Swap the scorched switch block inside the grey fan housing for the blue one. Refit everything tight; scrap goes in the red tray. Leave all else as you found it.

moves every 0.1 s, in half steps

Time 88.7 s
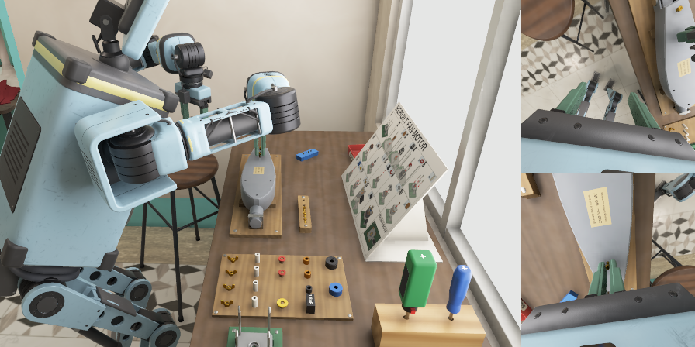C530 R504657565500600500400500495008e514591489 L454634564500600500575500434075e409591626

R501458496
R513452480500502500500
R527454457500506500500
R544472432500508500500e527476431
R553496416500508502500e531488416
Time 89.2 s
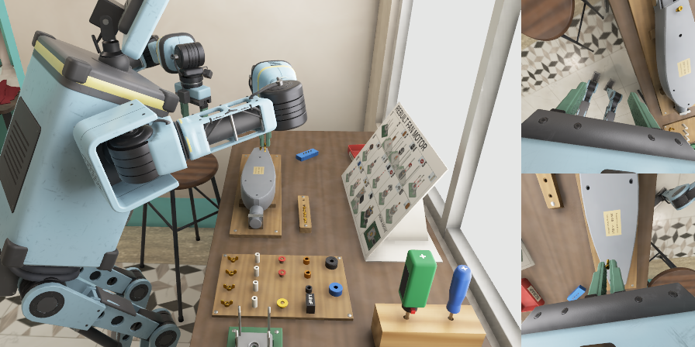C530 R509646556501600500400501494008e517585480 L453634564500600500575500434075e409591626

R556516410500506502500
R558528409498506500500
R556534412498506500500
R553540414500506500500
R551548417500506500500
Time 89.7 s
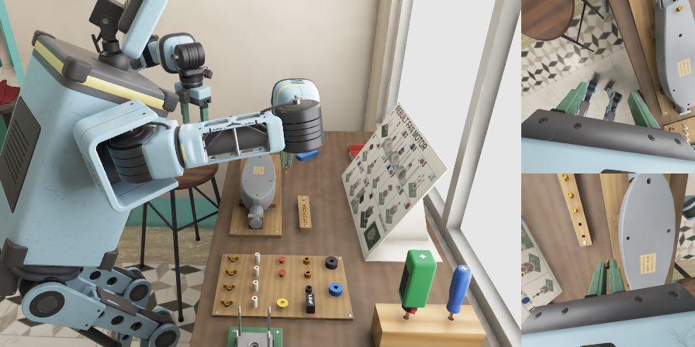C530 R525654532500600500400500500008e524589456 L453634564500600500575500434075e409591626

R550550423500506500500
R542548436500504500500e501518445
R530540450500504500500
R521530466
R513520480
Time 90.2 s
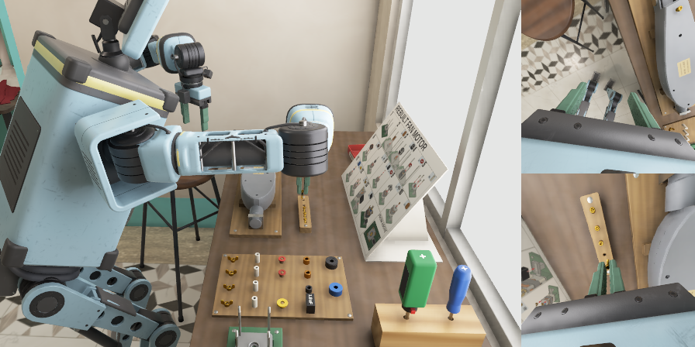C530 R535665517500600500400500504008e524594442 L454634564500600500575500434075e409591626

R507510491
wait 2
R500500500
hold
R502506502
R502512502
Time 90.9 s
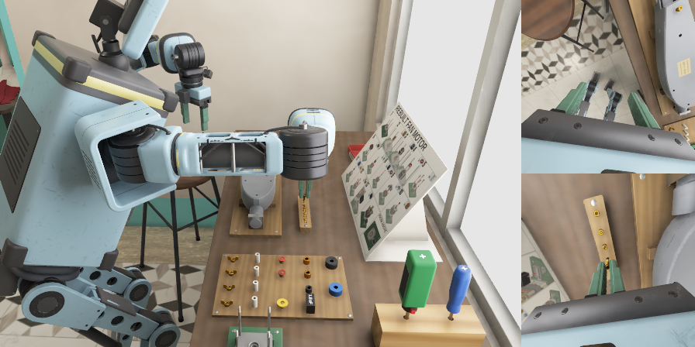C530 R536667516500600500400500504008e524595441 L453634564500600500575500434075e409591626

R500516502
R500514500
R500516500
R500518500
R498516500
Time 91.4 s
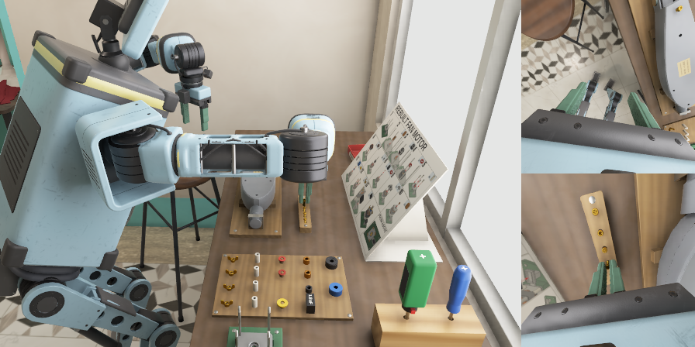C530 R536672516500600500400500504008e524597442 L454634564500600500575500434075e409591626

R500510500
hold
R500502500
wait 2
R500500500500502500512
hold
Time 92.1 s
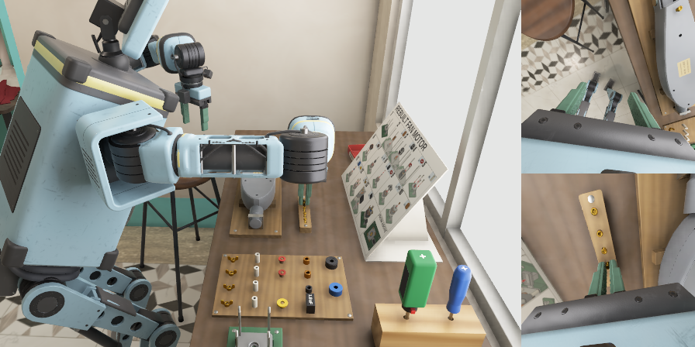C530 R536673516500600500400500505013e524598442 L454634564500600500575500434075e409591626

hold
hold
hold
hold
hold
